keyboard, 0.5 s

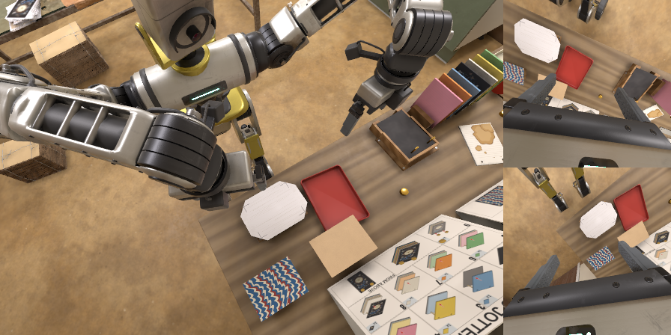R -77 419 131, 6 99 12, 99 -7 11, 110. L 216 501 321, -8 100 -5, 79 9 61, 110. Base. Camera 806, -8 92 38, 100 8 0

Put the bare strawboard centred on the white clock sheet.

R> a13 f55 s5 i7 e14 l2 L> a9 f90 w37 k2 q12 j5
